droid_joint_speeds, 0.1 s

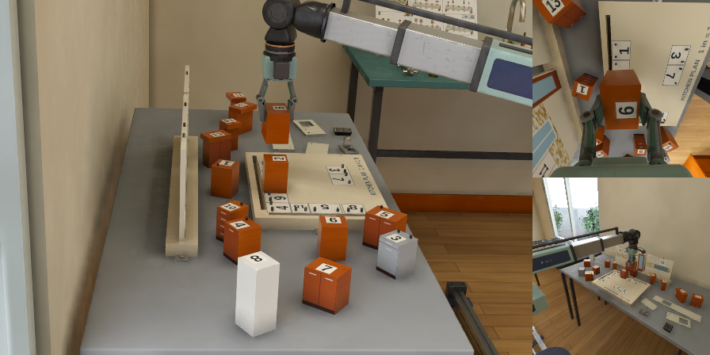R joints 21 99 147 129 0 -99 66, 730 -258 150, 0 0 -100, -100 -6 0, 49. Torso joints 662. Camera 896 1551 717, -8 -93 -37, -100 6 5

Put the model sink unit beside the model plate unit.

[0.01, -0.20, -0.004, -0.003, 0.00, 0.19, 0.03, 0.59, 0.000]
